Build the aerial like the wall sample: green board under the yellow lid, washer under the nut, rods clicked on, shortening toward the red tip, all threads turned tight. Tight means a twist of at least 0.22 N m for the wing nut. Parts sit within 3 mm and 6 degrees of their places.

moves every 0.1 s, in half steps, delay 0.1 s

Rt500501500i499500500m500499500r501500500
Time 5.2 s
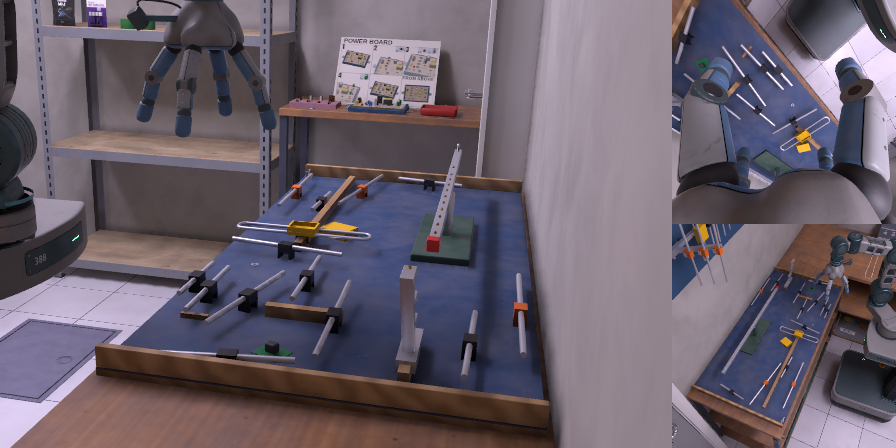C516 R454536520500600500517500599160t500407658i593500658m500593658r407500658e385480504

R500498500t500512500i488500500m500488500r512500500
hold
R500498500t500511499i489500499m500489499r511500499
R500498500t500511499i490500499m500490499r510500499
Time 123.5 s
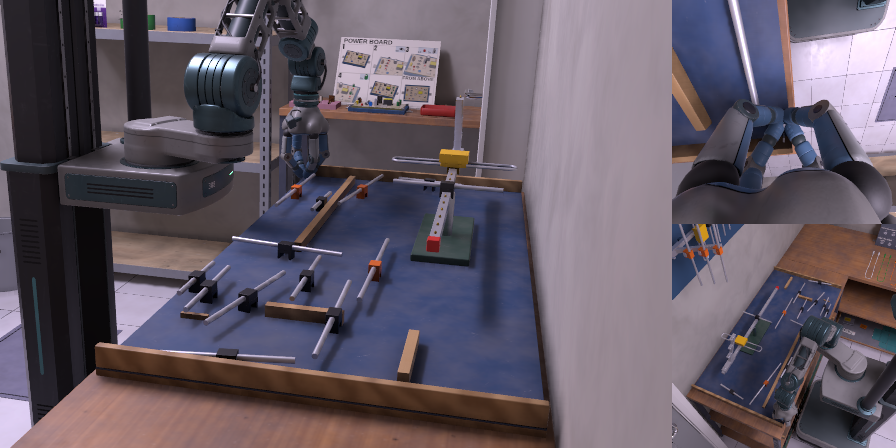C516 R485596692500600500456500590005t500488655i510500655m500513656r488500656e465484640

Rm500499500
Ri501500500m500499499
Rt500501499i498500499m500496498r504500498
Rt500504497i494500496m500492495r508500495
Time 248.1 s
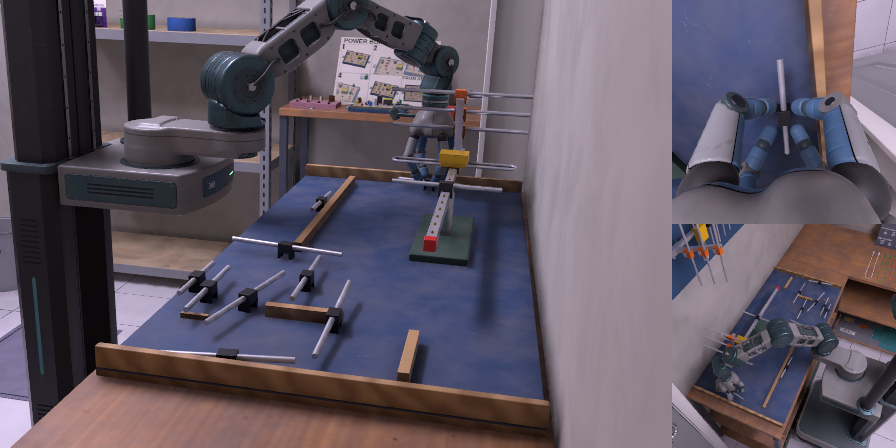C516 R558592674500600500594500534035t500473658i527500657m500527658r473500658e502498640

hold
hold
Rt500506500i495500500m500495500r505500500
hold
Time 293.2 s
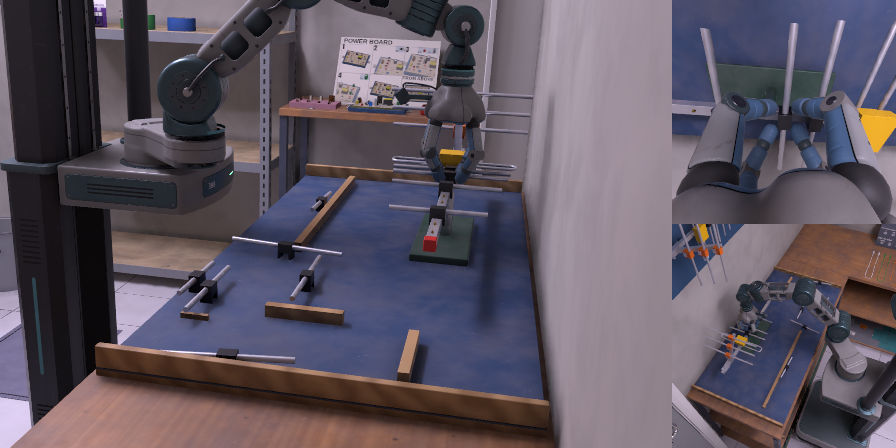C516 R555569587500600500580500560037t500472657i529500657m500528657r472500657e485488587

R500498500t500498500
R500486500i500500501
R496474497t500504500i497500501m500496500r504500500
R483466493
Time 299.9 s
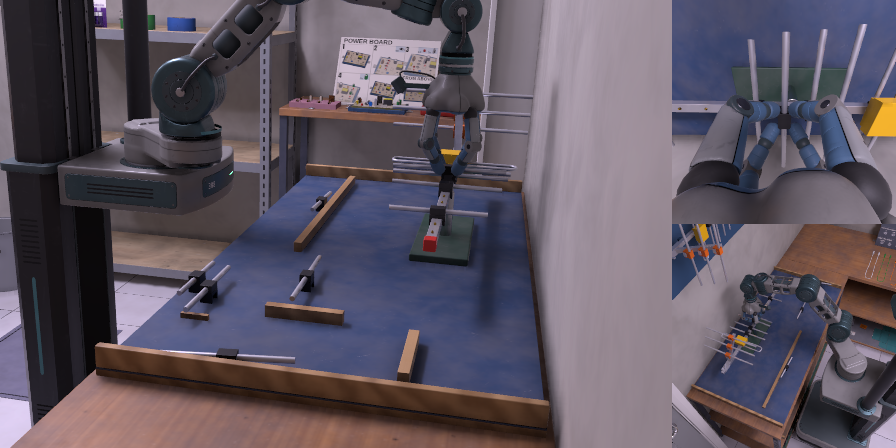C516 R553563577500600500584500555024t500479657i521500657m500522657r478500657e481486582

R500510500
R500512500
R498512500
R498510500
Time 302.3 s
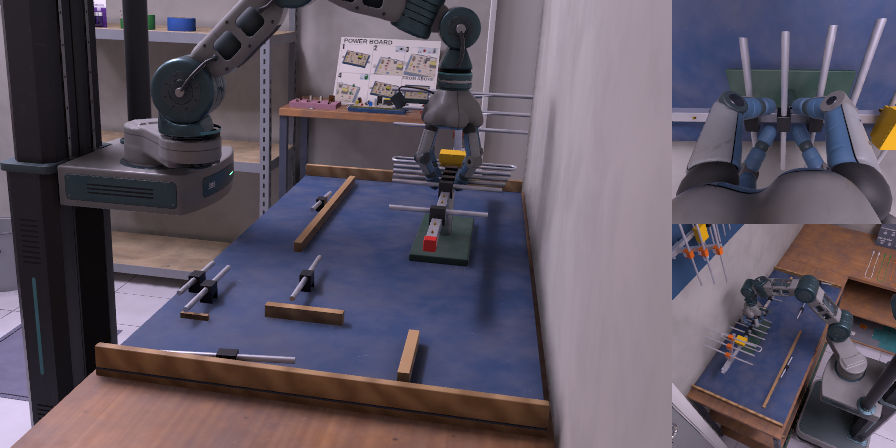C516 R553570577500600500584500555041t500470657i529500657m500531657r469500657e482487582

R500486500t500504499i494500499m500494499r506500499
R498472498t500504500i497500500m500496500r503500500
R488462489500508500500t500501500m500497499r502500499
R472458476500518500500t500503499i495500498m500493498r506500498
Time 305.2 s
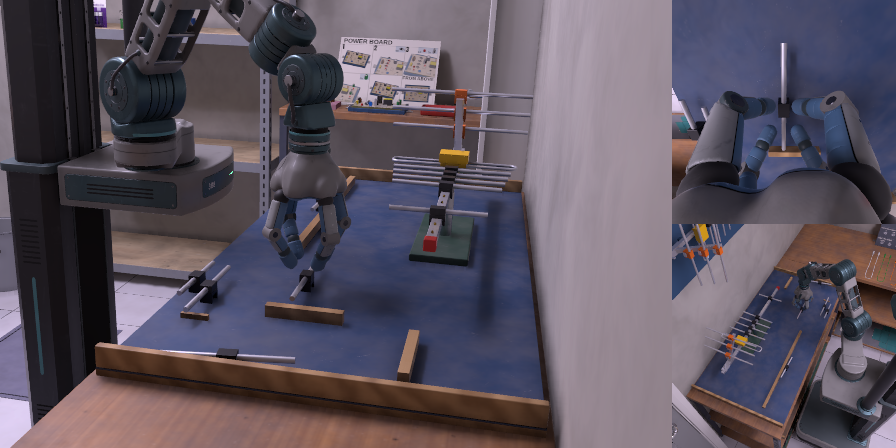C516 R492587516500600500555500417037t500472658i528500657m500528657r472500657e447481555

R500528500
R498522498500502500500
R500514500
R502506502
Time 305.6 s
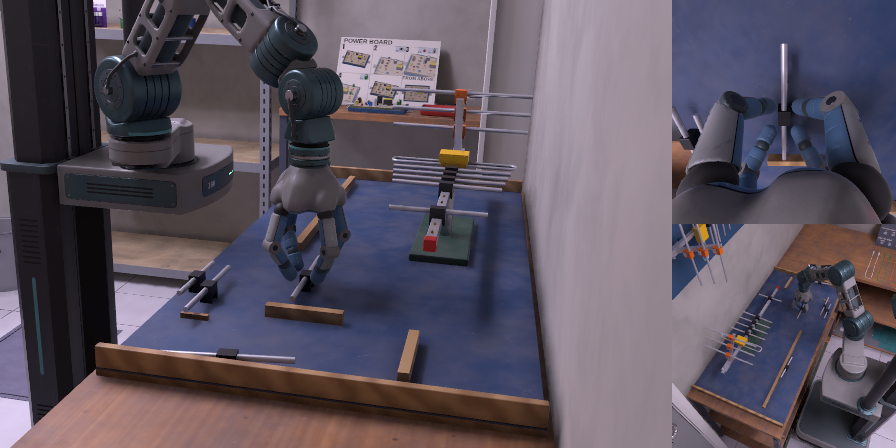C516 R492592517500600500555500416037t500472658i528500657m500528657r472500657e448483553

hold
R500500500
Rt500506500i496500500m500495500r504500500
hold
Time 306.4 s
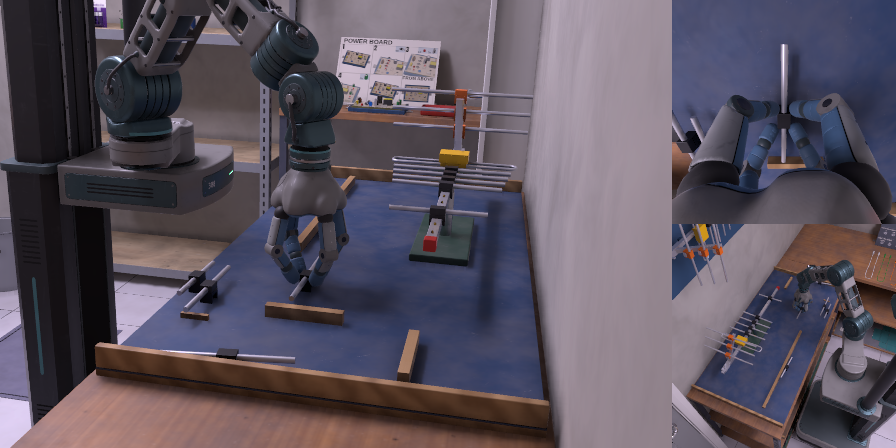C516 R492593517500600500555500416026t500478659i523500657m500523658r476500658e448483553

Rt500504498i499500499m500496498r502500499
Rt500508498i495500497m500491497r507500497
Rt500510496i491500495m500487495r513500494
Rt500508497i492500497m500489496r510500496
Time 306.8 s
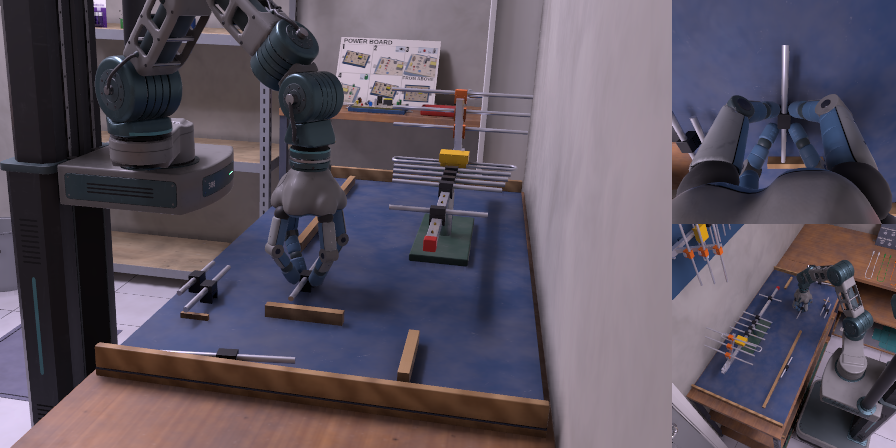C516 R492593517500600500555500416024t500480658i522500657m500523658r477500658e448483553

Rt500507497
Ri493500497
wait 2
R502492502500498500500
R505480505500494500500
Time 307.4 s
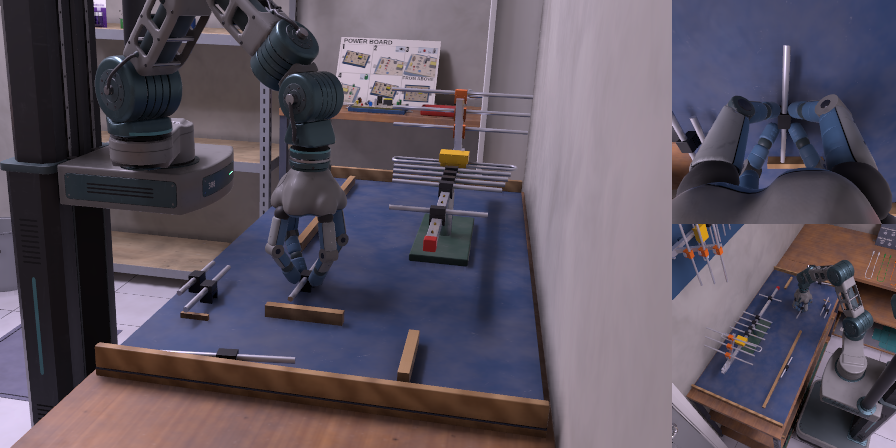C516 R492593517500600500555500416024t500480658i521500657m500523658r477500657e448483553

R516464513500482500500
R528450524500470500500
R544434537500456500500
R554422547500444500500t500508497i491501496m500487495r511501495
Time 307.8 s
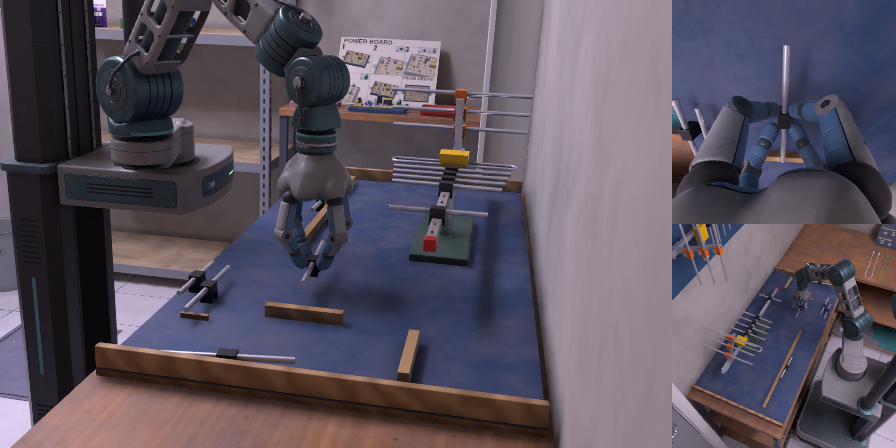C516 R497584521500600500568500426024t500480658i521500657m500523658r477500657e448480558

R559416551500438502500t500508496i490501495m500486494r512501494
R561420551500438502500t500509496i489501495r513501494
R569430551502436500500i489501495r513501494
R577442552502434500500i489501495r513501494
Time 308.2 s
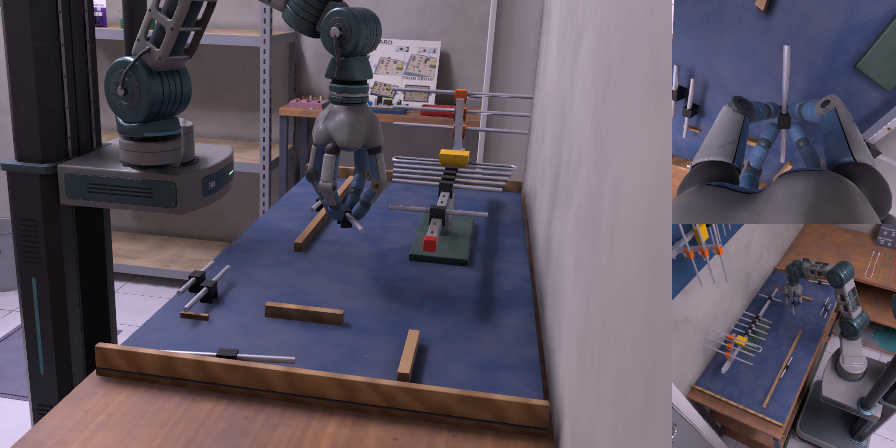C516 R509567531500600500593500464023t500480658i521500657m500522658r478500657e451477565

R587464554500434500500i489501495m499486494r513501494
R592484559500434502500
R596498560500434502500
R594506560500436500500e572534517
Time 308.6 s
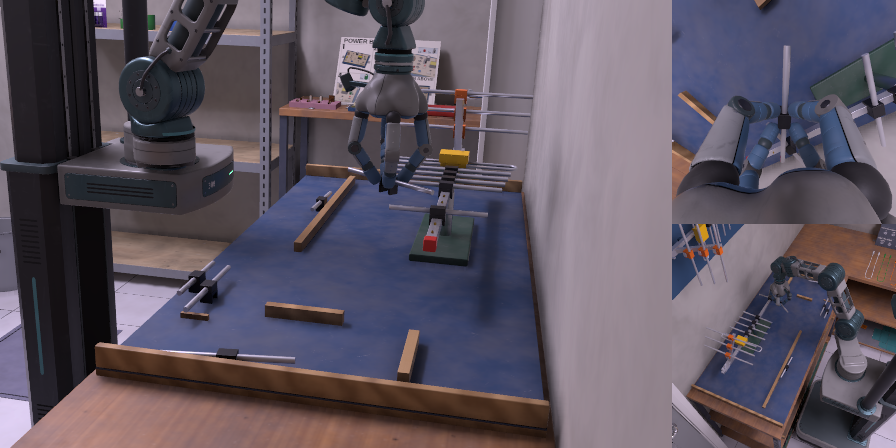C516 R528560543499600500599501512023t500480658i521500657m500522658r478500657e465480569

R587512556500442498500
R574512549500450498500
R554512535500466498500
R533510521500480498500
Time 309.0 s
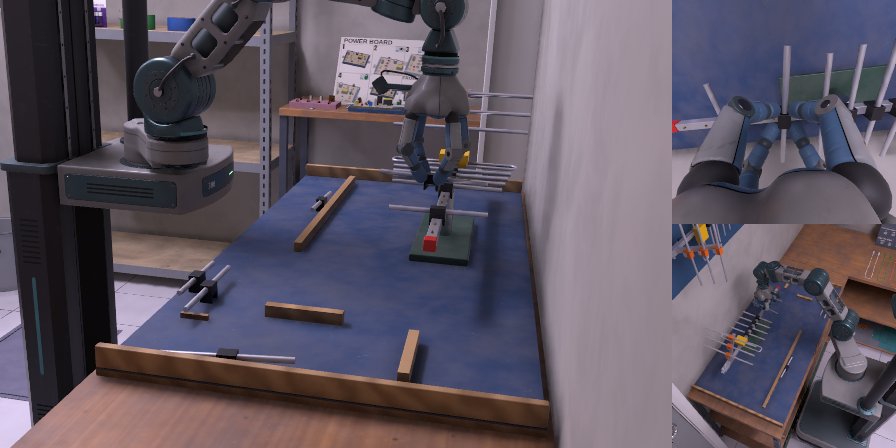C516 R545562554499600500586500551023t500480658i521500657m500522658r478500657e477487572

R513506509500490498500
hold
hold
Ri489501495m499486493r513501494
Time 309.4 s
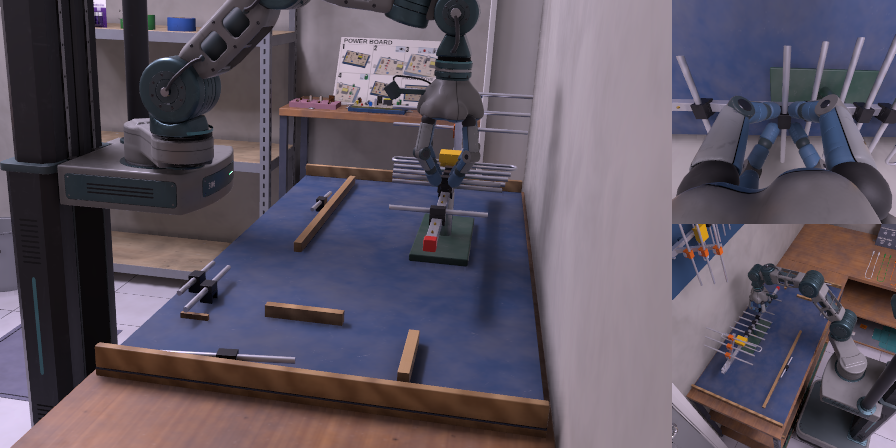C516 R548563556500600500583500556023t500480658i521500657m500522658r478500657e479488573

Ri489501495m499486493r513501494
R500504498498500500500t500508497i489501495m499486494r513501494
R498508500i489501495m499486494r513501494
R498512500i489501495m499486494r513501494
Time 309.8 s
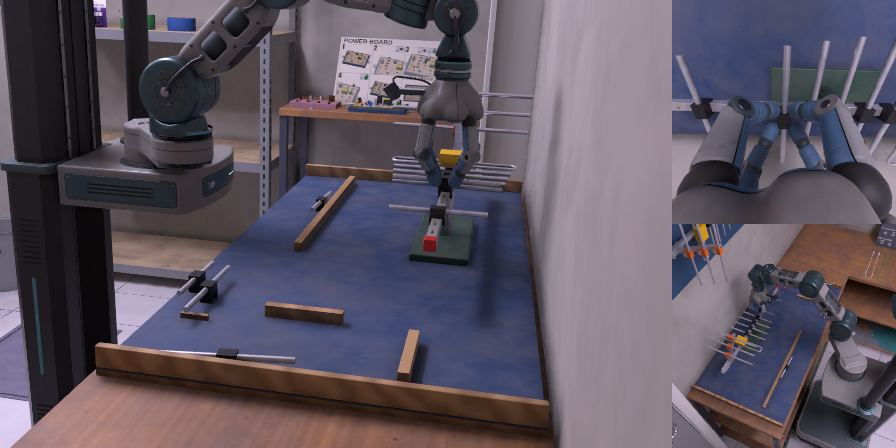C516 R548564556500600500583500556023t500480658i521500657m500522658r478500657e479488573

R500510500i489501495m499486494r513501494
R500510500i489501495m499486494r513501494
R500512500i489502495m499486494r513502494
R500512500i489502495m499486494r513502494
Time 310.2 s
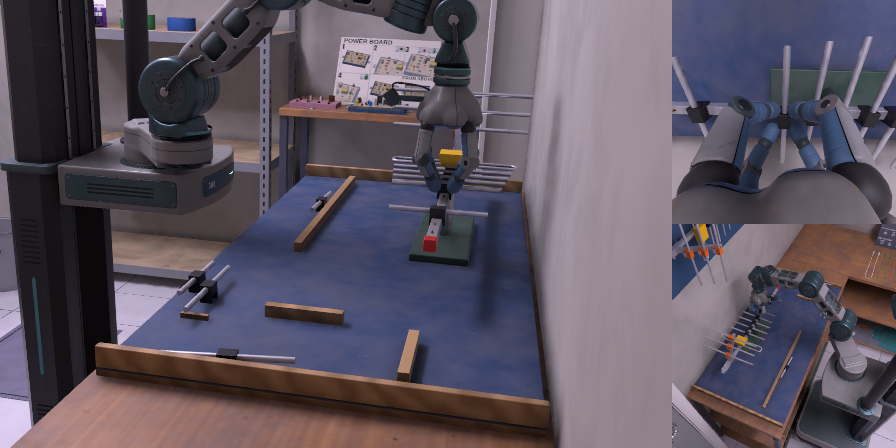C516 R548566556500600500583500556023t500480658i521500657m500522658r478500657e479488573

R500512500i489502495m499486494r513502494
R500512500i489502495m499486494r513502494
R500512500i489502495m499486494r513502494
R500516500i490502495m499486494r513502494
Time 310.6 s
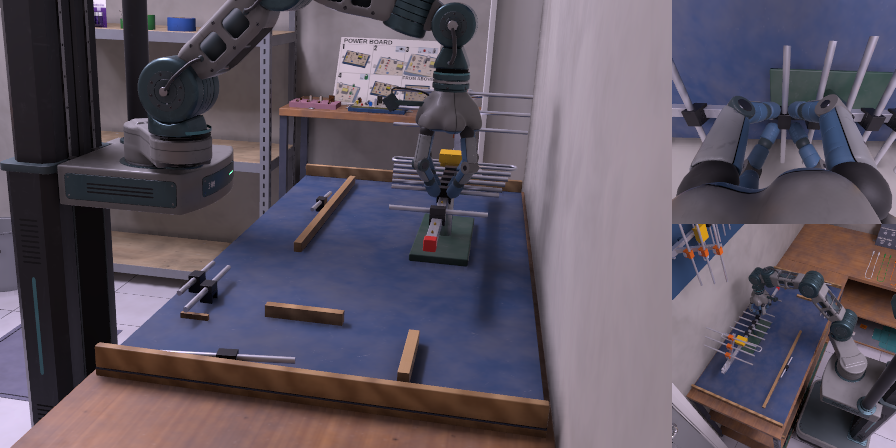C516 R548568556501600499583500556023t500480658i521500657m500522658r478500657e479488573

R500520500i490502495m499486494r513502494
R500524500i490502496m499486494r513502495
Ri490502496m499486494r512502495
Ri490502496m499486494r512502495
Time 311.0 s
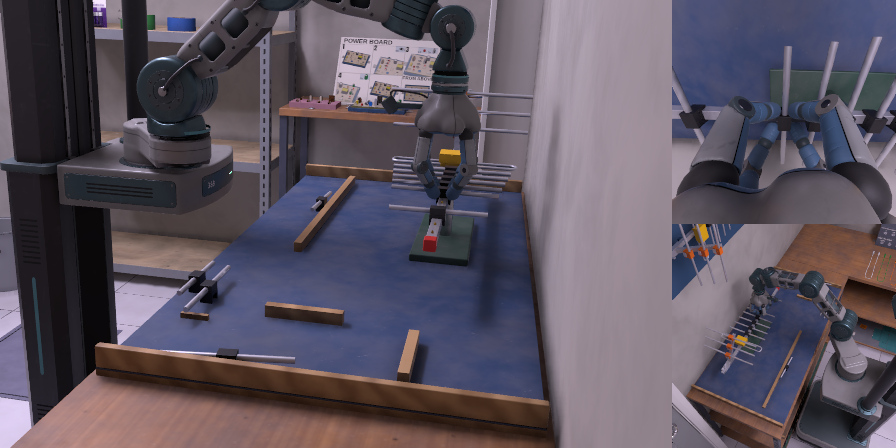C516 R548569556501600499583500556022t500481658i520500656m500522658r478500657e479488573

Rt500509496
hold
Rt500507497i492500497m500488495r510500496
R502510498t500503499i497500499m500495498r504500498
R502502500t500499500i501500500m500501500r499500500
R504500501t500497500i503500500m500503500r497500500
Rt500495500i505500500m500504500r496500500
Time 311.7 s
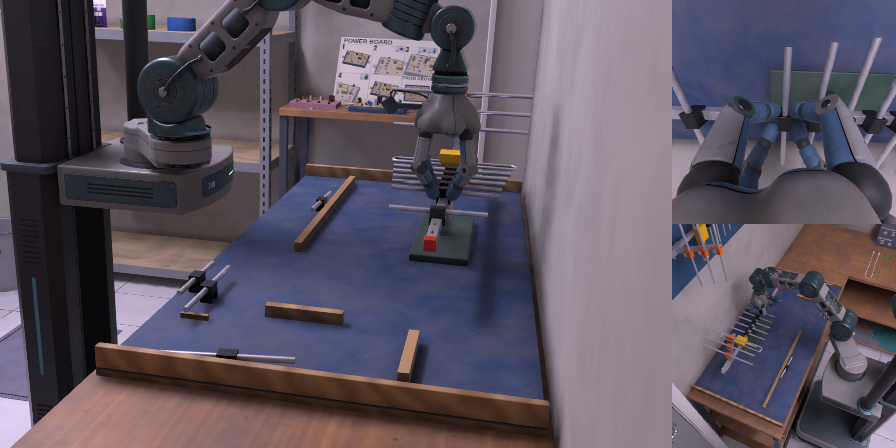C516 R548569556500600500583500556026t500479658i522500657m500524658r476500657e479488573

R502500500t500487500i512500501m500510500r489500500
Rt500488500m500507500r491500500
Rt500493500i505500501r496500501
Rt500499500i501500500r500500501
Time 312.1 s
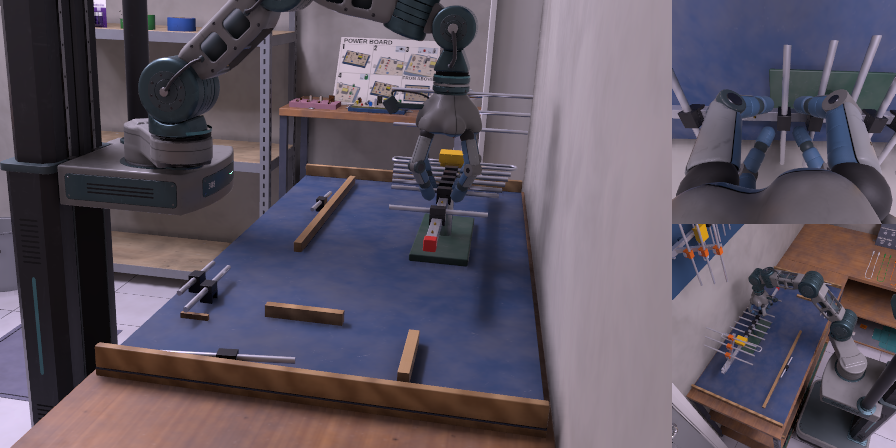C516 R548569556500600500583500556046t500467658i532500657m500532658r467500657e479488573

R500490500r501500500
R498478500t500504500i496500500m500495500r504500500
R489468494500506500500t500505500i495500500m500494500r506500500
R475464485500514500500t500506500i495500500m500494500r506500500
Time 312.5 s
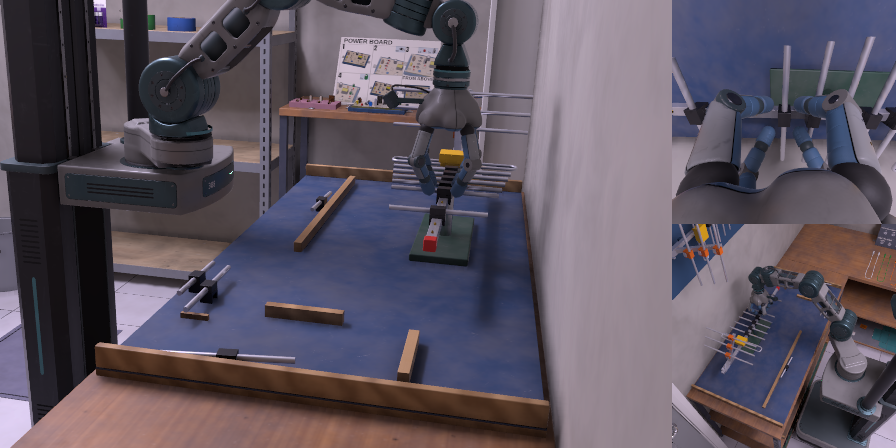C516 R547565556500600500584500555039t500470658i529500657m500529658r471500658e478487573

R447468469500528500500t500506500i495500500m500495500r505500500
R421474458500540500500t500503499i495500499m500495498r505500498
R405486446500548500500t500502500i498500500m500498500r502500500
R398496439502550500500i499500500r501500500
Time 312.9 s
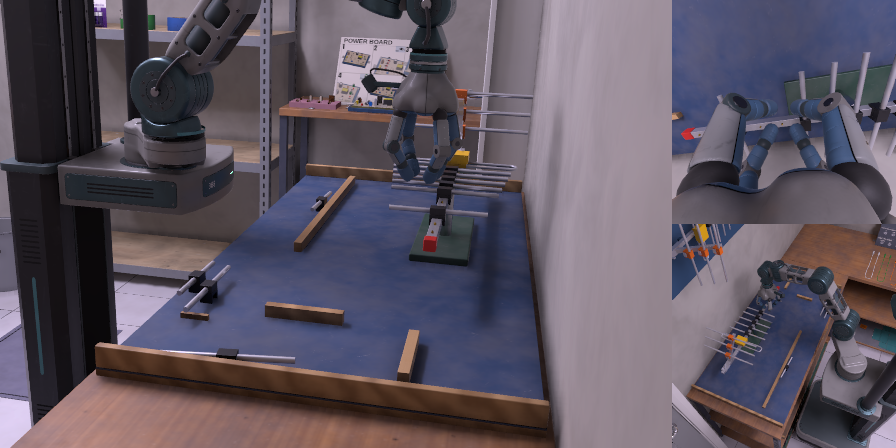C516 R532560547501600499595500530029t500476657i524500657m500524657r476500657e464480570

R399508435502550502500
R398516431502548502500
R400522427500544500500e434494473
R403528425500542500500
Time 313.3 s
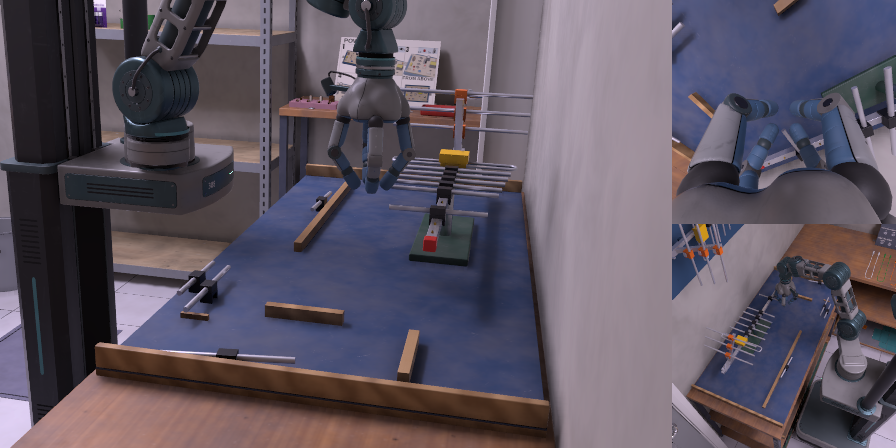C516 R511563533500600500600500496029t500476658i524500657m500524658r476500657e449477565

R403532423500540500500
R407536424500540500500
R407540424500540502500
R407540422500540502500
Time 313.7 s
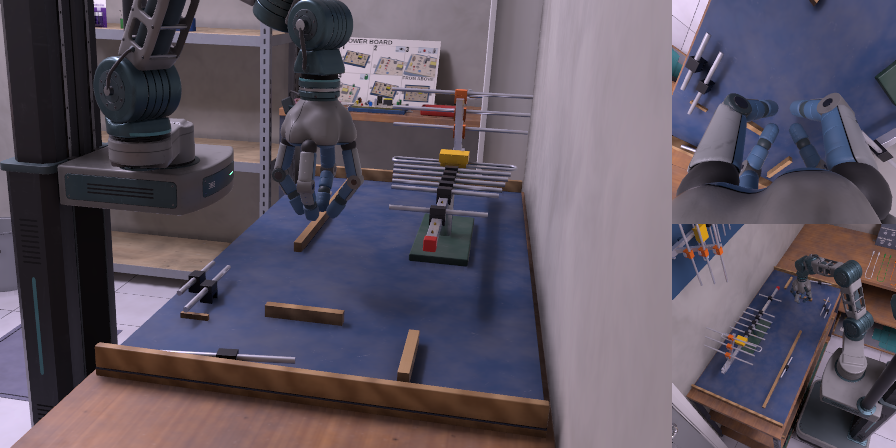C516 R493569518500600500595499470029t500476658i524500657m500524658r476500657e441477561

R409538423500542500500
R409538425500544500500
R407536424500546500500
R409534427498546500500
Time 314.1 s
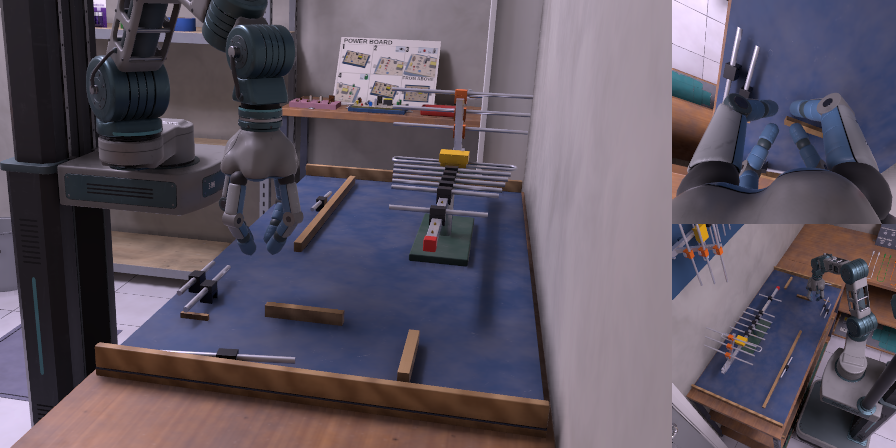C516 R473578502500600500581500441029t500476658i524500657m500524658r476500657e434479553

R415530434498544500500e463520462
R426528442500540500500
R445522458500530500500
R468516475498518500500
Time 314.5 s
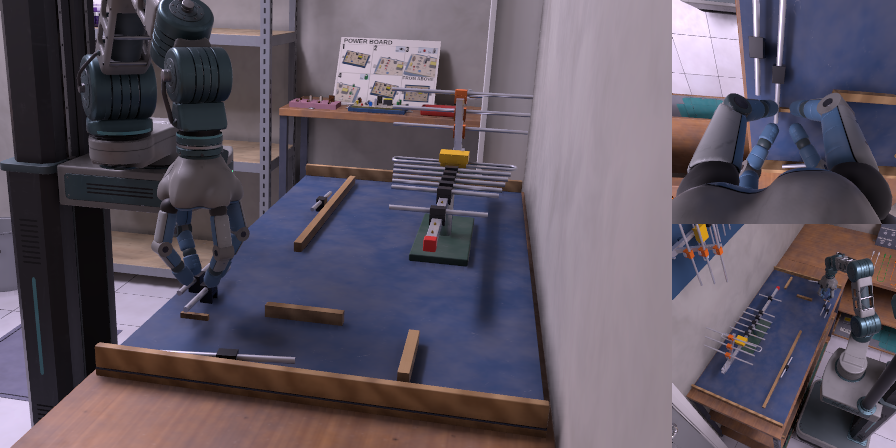C516 R455585488500600501557500418029t500476658i524500657m500524658r476500657e426483543

R486510489498510502500
hold
hold
hold
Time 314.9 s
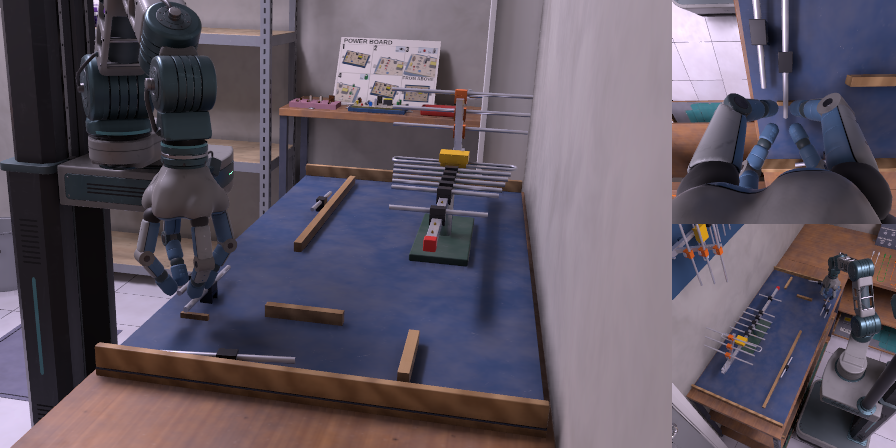C516 R453586486500600500553500415029t500476658i524500657m500524658r476500657e425484542

hold
hold
R502508500500498498500
R502520500
R502530500
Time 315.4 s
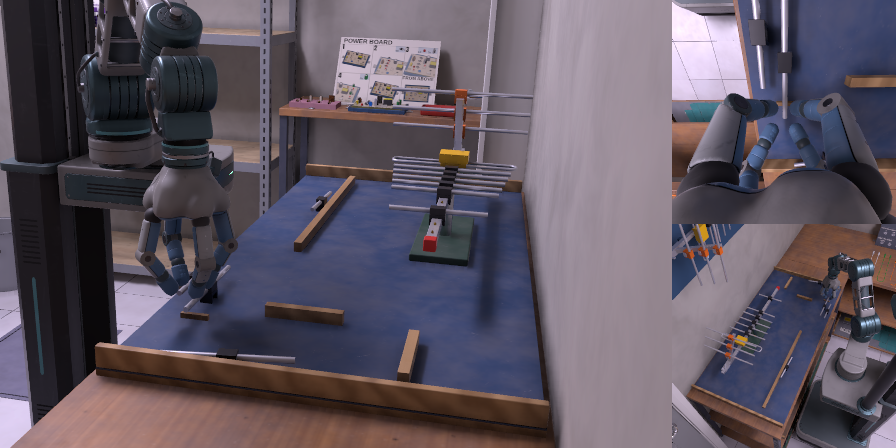C516 R453587486500600500554500416029t500476658i524500657m500524658r476500657e426485541

R502534500
R500528500
R500518500
R500508500
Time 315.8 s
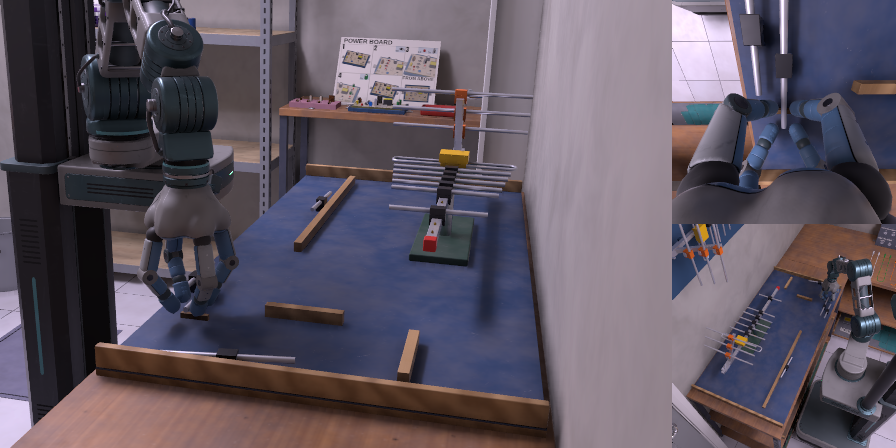C516 R453594486500600500554500416029t500476658i524500657m500524658r476500657e427487539

hold
hold
Rt500505500i496500500m500494500r505500500
hold
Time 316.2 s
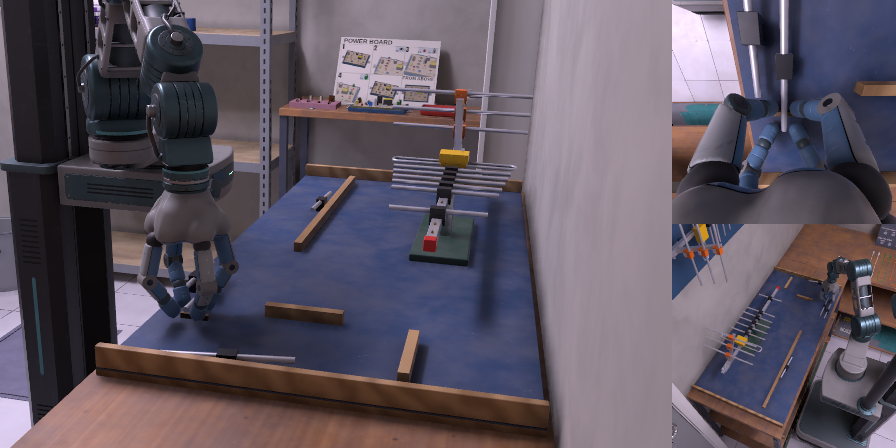C516 R453594486501600500554500416028t500476658i524500657m500524658r476500658e427487539

Rt500506500i495500500m500494500r505500500
Rt500506500i495500500m500494500r505500500
Rt500506500i495500500m500494500r505500500
Rt500501499i495500500m500499499r505500500
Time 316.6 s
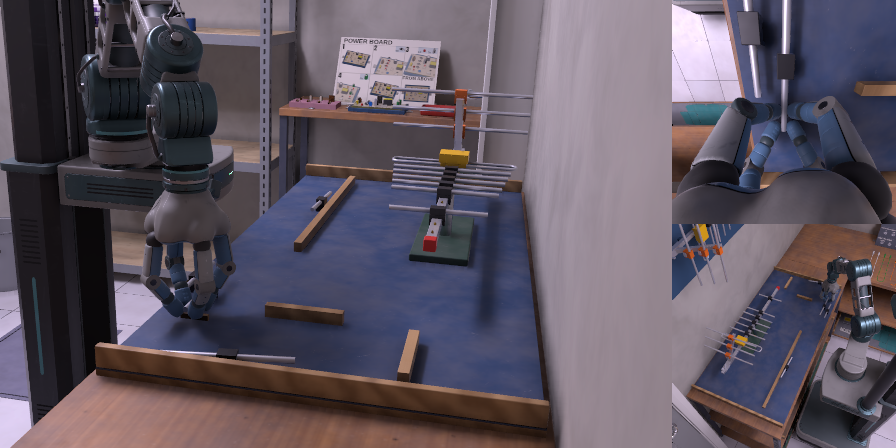C516 R453594486501600500554499416015t500484658i518500657m500517658r482500658e427487539

Rt500503498i497500498m500495497r504500498
Rt500506496i492500495m500490494r508500495
Rt500509496i489500493m500486493r511500493
hold
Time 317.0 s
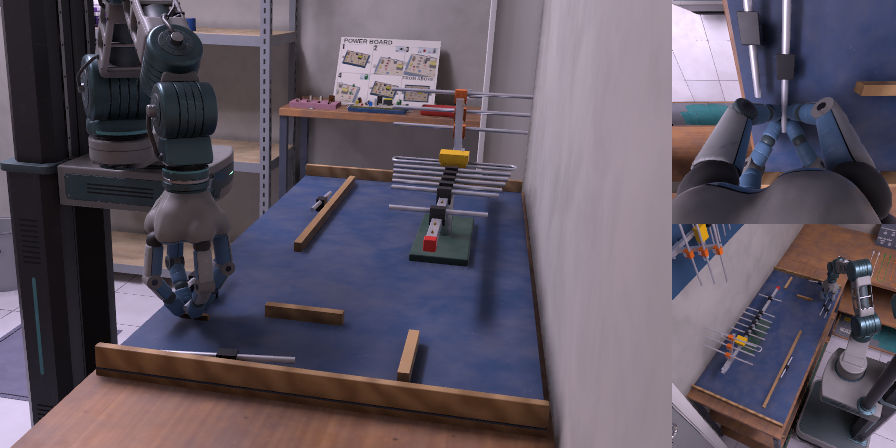C516 R453594486501600500554499416011t500485657i516500657m500515657r485500657e427487539

Ri490500495
hold
hold
R500496500
R502492500
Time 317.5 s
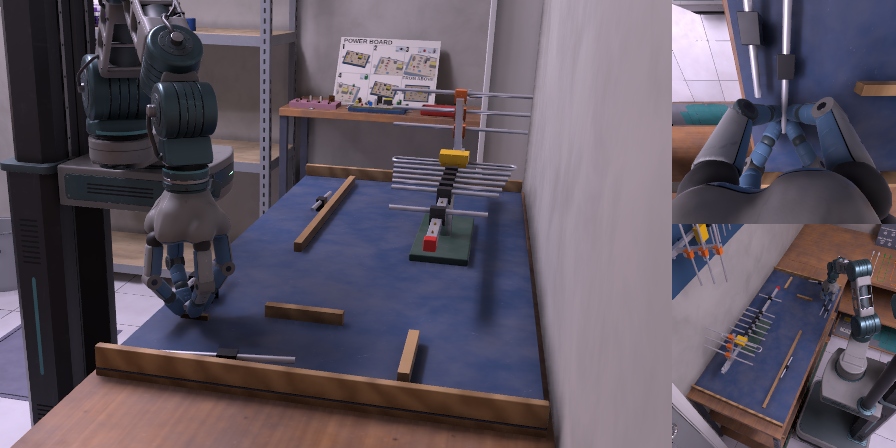C516 R453594486501600500554499416010t500486657i516500656m500514657r485500656e427487539

R509494498
R517498497
R521504496
R519506498
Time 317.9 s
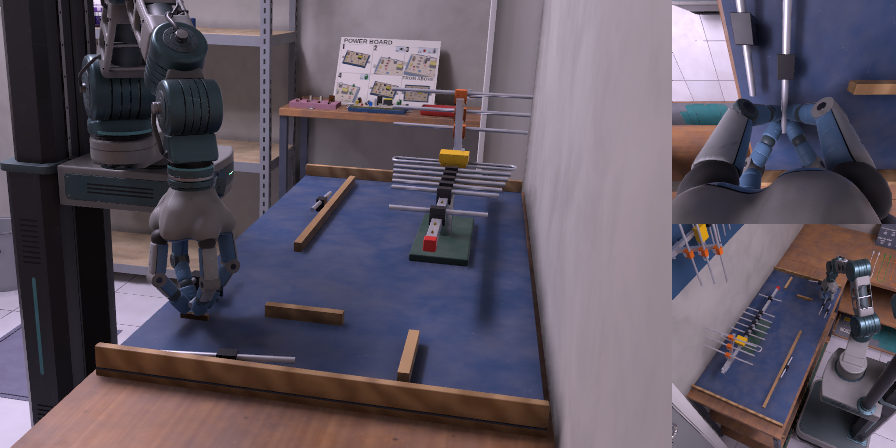C516 R456593486501600500554499416010t500486657i516500656m500514657r485500656e429487539

R513506498
hold
hold
hold
hold
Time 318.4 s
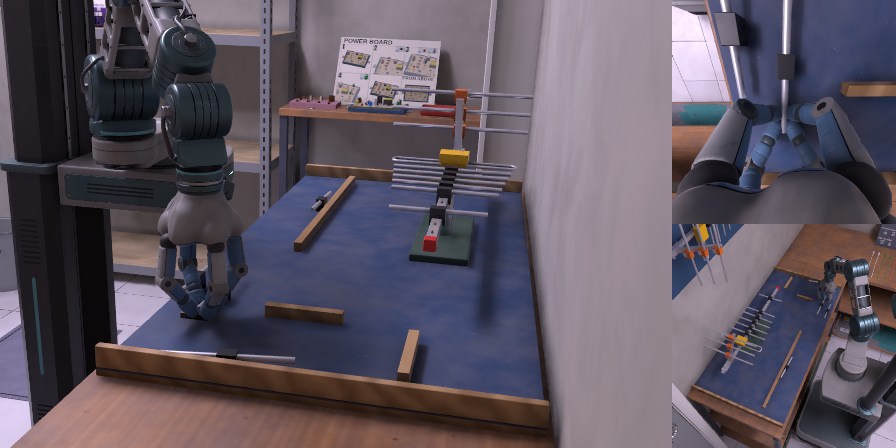C516 R458594485501600500554499416010t500486657i516500656m500514657r485500656e430488538

Rt500503499i495500498m500494498r505500498
Rt500500501i501500500m500499500r500500499
R500498500t500498500i502500500m500502500r498500500
Rt500496499i504500499m500504499r496500499
Rt500492499i507500500m500508499r493500500
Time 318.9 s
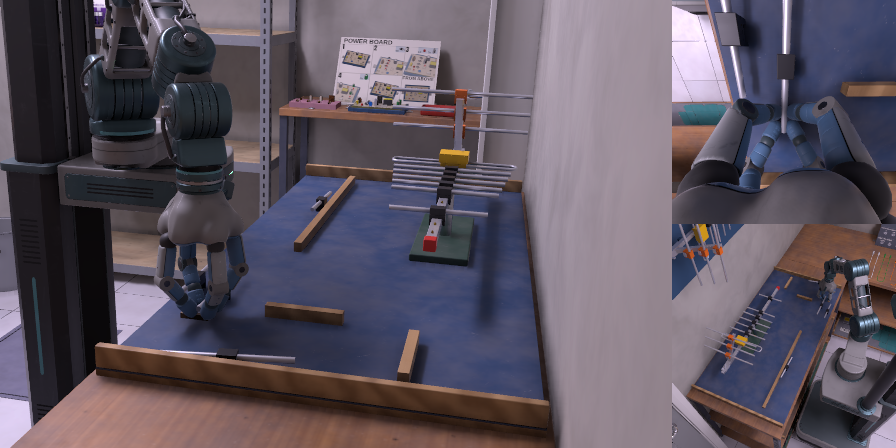C516 R458594485501600500554499416013t500484658i518500657m500516657r483500657e430488538

Rt500491500i508500501m500508500r492500501
Rt500495500i504500501m500505500r496500501
Ri501500501m500502501
hold
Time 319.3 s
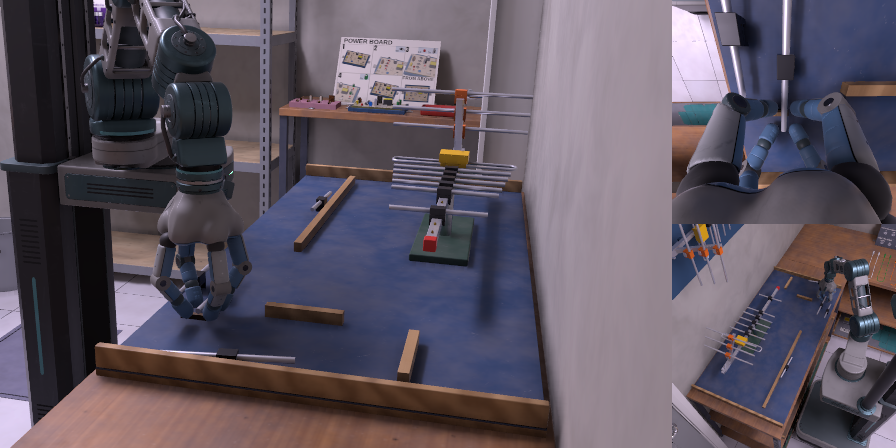C516 R458594485501600500554499416029t500476657i524500657m500524657r476500657e430488538

hold
R500488500t500496501i504500500m500504500r496500500
R499476504
R504466519i503500500
R511464537500502500500t500499500
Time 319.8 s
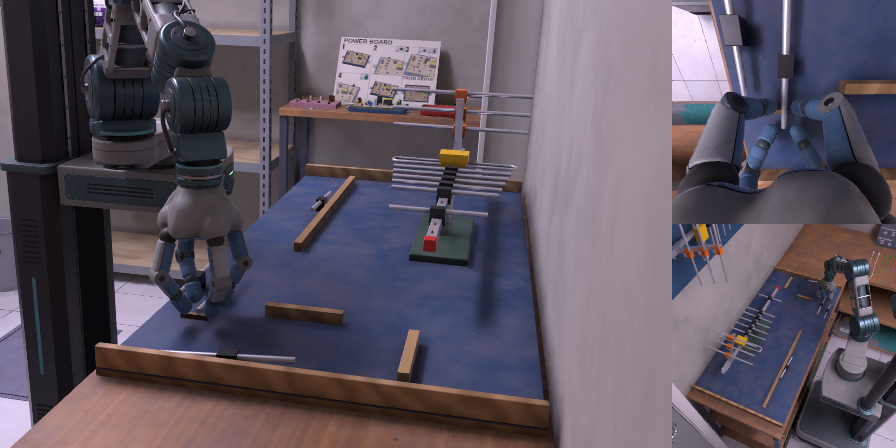C516 R458592486501600500554499416035t500473658i527500657m500527658r474500657e429487539

R516466560
R517476577502502500500
R514494564502502500500
R509508538
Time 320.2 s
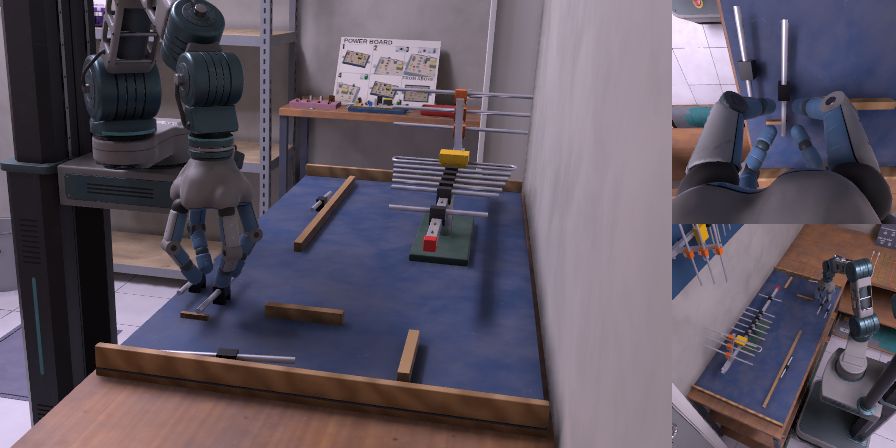C516 R461585499501600499553499415037t500472658i528500658m500528658r472500657e428479550

R505510515
hold
hold
hold
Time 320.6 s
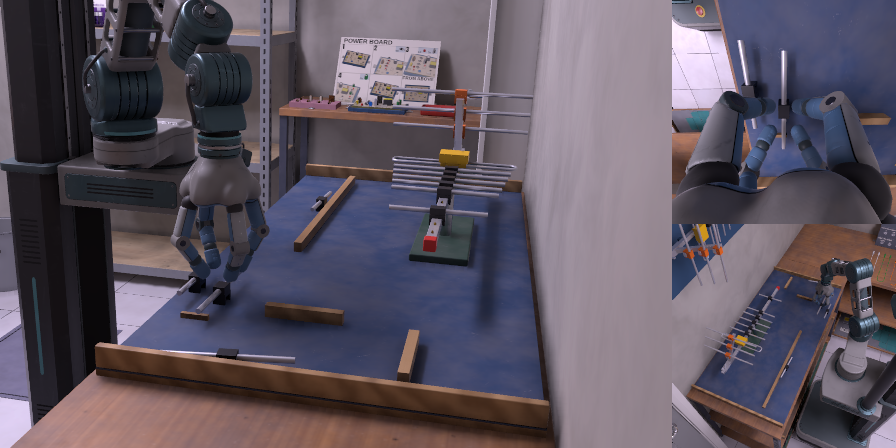C516 R462586502501600500553500415037t500472658i528500658m500528658r472500657e429479551

R498508498500502500500
R498516498500502502500
R500524498
R500528498
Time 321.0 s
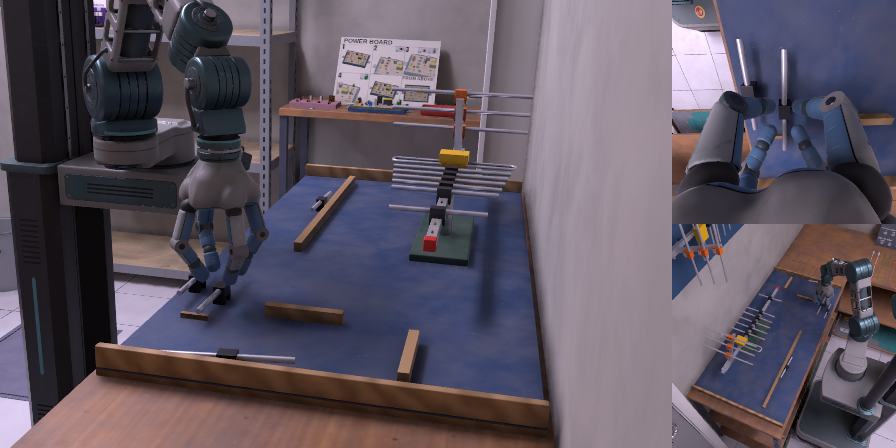C516 R462588502500600500552500415037t500472658i528500658m500528658r472500657e429479550

R500524500
R500516500
hold
hold
